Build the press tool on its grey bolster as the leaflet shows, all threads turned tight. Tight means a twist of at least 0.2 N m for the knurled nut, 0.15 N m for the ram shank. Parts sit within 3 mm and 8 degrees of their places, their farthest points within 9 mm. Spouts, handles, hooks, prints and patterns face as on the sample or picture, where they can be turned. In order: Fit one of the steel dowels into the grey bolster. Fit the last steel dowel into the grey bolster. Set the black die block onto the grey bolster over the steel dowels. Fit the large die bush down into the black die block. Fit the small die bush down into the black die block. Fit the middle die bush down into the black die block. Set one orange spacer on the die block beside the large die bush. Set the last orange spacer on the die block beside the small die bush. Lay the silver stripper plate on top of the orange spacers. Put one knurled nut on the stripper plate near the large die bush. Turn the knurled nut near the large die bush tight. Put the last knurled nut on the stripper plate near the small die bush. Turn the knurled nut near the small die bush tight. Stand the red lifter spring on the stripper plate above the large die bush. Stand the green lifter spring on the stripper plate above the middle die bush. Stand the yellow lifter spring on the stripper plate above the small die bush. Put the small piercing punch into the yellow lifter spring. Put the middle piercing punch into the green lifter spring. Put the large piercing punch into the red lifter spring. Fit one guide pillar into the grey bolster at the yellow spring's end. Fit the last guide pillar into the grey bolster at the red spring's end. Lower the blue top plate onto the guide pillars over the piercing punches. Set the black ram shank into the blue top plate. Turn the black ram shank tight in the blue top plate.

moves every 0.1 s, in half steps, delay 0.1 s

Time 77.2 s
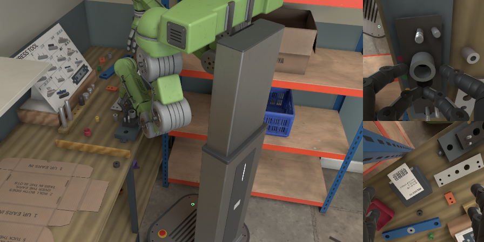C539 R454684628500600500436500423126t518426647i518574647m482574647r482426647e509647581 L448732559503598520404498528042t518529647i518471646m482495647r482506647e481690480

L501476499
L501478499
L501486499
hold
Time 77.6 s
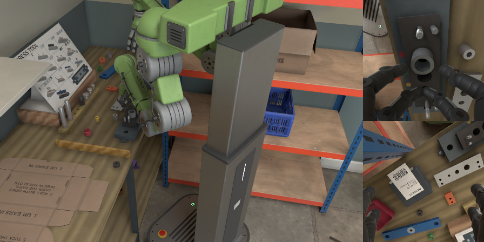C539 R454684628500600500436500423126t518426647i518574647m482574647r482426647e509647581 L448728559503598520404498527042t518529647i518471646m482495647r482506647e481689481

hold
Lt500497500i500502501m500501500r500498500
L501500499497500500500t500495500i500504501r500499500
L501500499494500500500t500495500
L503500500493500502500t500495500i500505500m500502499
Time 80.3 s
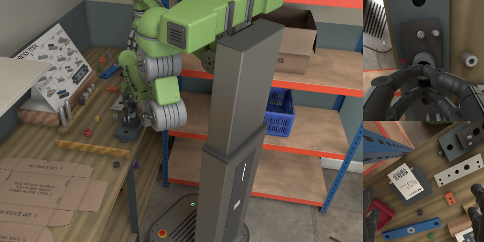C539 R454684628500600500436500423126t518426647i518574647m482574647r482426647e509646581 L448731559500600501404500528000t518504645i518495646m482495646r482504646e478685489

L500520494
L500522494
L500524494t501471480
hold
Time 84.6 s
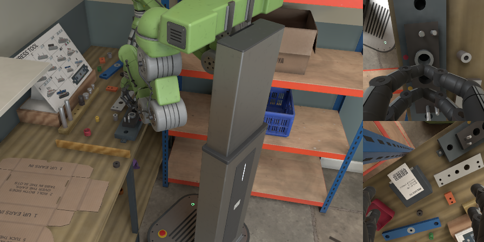C539 R454684628500600500436500423126t518426647i518574647m482574647r482426647e509646581 L448725559500600500404500527000t518506644i518495645m482495645r482506645e478682490

Lt500502501i500499501
Lm500500501r500500501 B500500501
Lt500499500i500502499m500501500r500499500 B502498508
Lt500491495i500518490m500516491r500485491 B505494520
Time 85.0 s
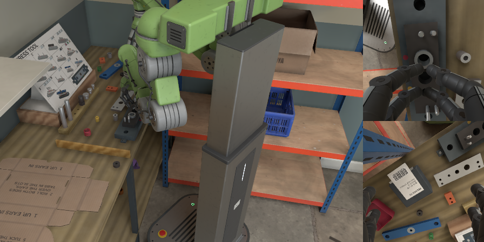C539 R453684628500600500436500423126t518426647i518574647m482574647r482426647e509646581 L448725559500600500404500527003t518511646i518492647m482491647r482509647e478682490

Lt500478487i500534476m500532477r500468477 B509489535
Lt500471479i500541464m500541464r500460465 B512486549
Lt500477485i500533474m500533474r500467475 B515483560
Lt500484490i500525483m500524483r500476484 B517481568
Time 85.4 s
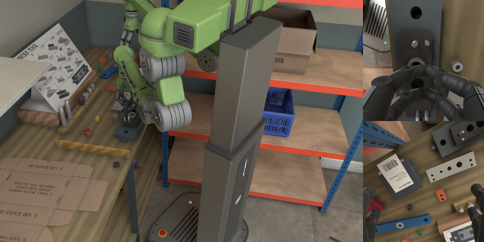C539 R441684624500600500444500417126t518426647i518574647m482574647r482426647e501647583 L442725555500600500402500518000t518507644i518498644m482496644r482505644e478682490

Lt500492495i500516490m500516490r500485491 B519480573
Lt500498498i500507496m500506496r500494496 B519480574
Lt500505501i500497501m500497501r500504501 B519480572
Lm500497501 B517481567
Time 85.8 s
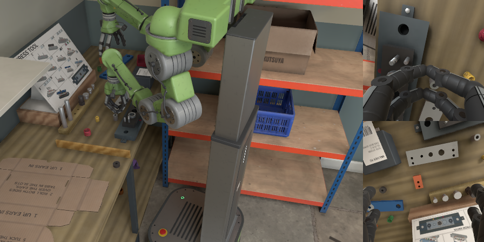C539 R412684612500600500465500406126t518426647i518574647m482574647r482426647e478646586 L430725545500600500400500494000t518510644i518498644m482494644r482506643e480682490

B515483559
L504498498t500495498i500507497m500507497r500492497 B512486548
Lt500481490i500525484m500526484r500474484 B509490535
Lt500471482i500537469m500538470r500462470 B505495521
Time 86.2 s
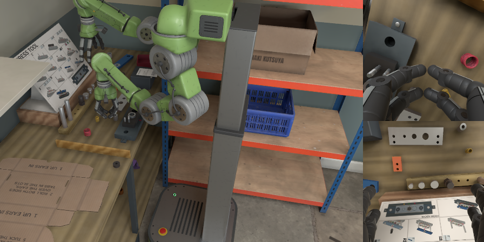C539 R394684600500600500480500402126t518426647i518574647m482574647r482426647e465646585 L422725537500600500402500478000t518511644i518498644m482494644r482506644e482682491

Lt500476485i500532474m500533474r500467475
Lt500483491i500524484m500524484r500476484
Lt501490495i500515491m500516491r500484491
Lt500497498i500506497m500506497r500494497
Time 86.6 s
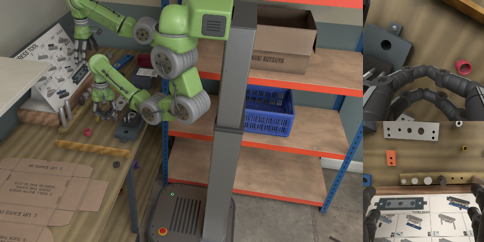C539 R392684598500600500483500401126t518426647i518574647m482574647r482426647e464646585 L421725535500600500403500476000t518509643i518499643m482496642r482505642e482682491

Lt500504501i500496502m500497502r500504502
Lt500505501i500495502m500495502r500505502
hold
Lt500491497i500511494m500512494r500488494
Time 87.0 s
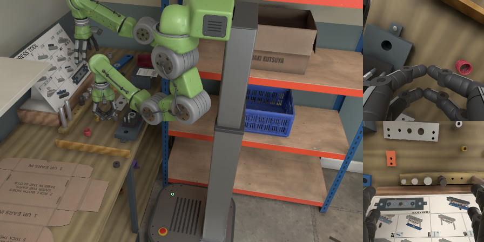C539 R392684598500600500483500401126t518426647i518574647m482574647r482426647e464647585 L422725535500600500403500476000t518512644i518496644m482493644r482508644e482682491

Lt500477488i500529479m500530480r500470480
Lt500470481i500538467m500539468r500461468
Lt500475484i500533473m500534473r500466474
Lt500482489i500526482m500526482r500474482
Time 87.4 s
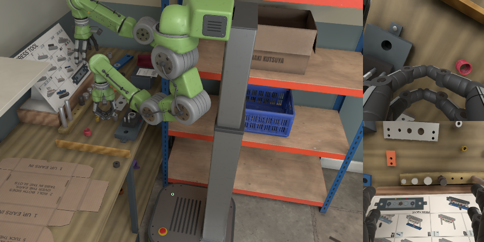C539 R392684598500600500483500401126t518426647i518574647m482574647r482426647e464647585 L422725535500600500403500476000t518508642i518499642m482496642r482505641e482682491

Lt500489493i500518489m500518489r500482489
Lt500495497i500509495m500509495r500491495 E491509
Lt500502501i500499501m500499501r500501501 E473528
Lt500505502i500494504m500494503r500506503 E455546
Li500494503m500495502 E452549
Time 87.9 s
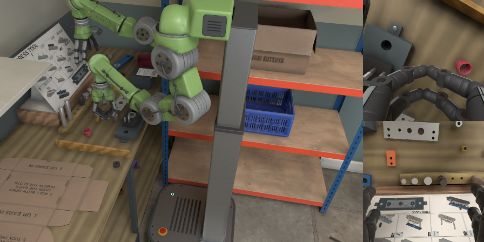C539 R392684598500600500483500401126t518426647i518574647m482574647r482426647e464647585 L422725535500600500403500476000t518511643i518498643m482494643r482507643e482682491

Li500496502 E466534
Lt500500501i500499500m500501500r500500501
Lt500498500i500502499r500497500
Lt500497500i500503499m500504500
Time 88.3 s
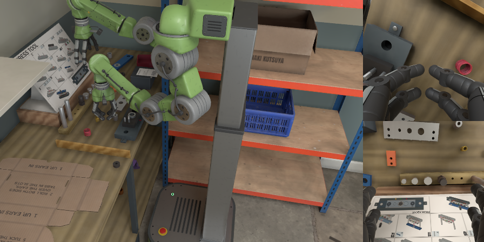C539 R392684598500600500483500401126t518426647i518574647m482574647r482426647e464647585 L422725535500600500403500476005t518514645i518493645m482490644r482511645e482682491

Lr500496499
Lt500498500i500503500m500503500r500497500
Lm500503500r500497500
Lt500495499i500506498m500506498r500494498
Lt500483492i500523486m500524486r500476486
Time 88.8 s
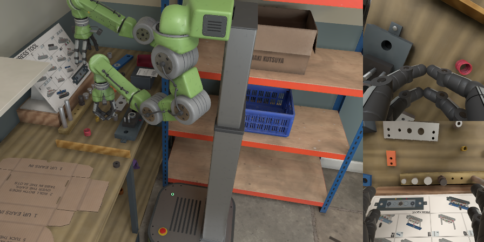C539 R392684598500600500483500401126t518426647i518574647m482574647r482426647e464647585 L422725535500600500403500476000t518511645i518497645m482493645r482507645e482682491

Lt500475486i500533476m500534476r500466476
Lt500483492i500524485m500524485r500475485
Lt500491496i500514492m500515492r500485492
Lt500498499i500504498m500505498r500495498
R508506493500498500500t500506500i500494500m500494500r500506500 L504498491t500503500i500498500m500498500r500502500
R514516483500494500500t500512500i500489500m500489500r500511500 L505496477i500498500
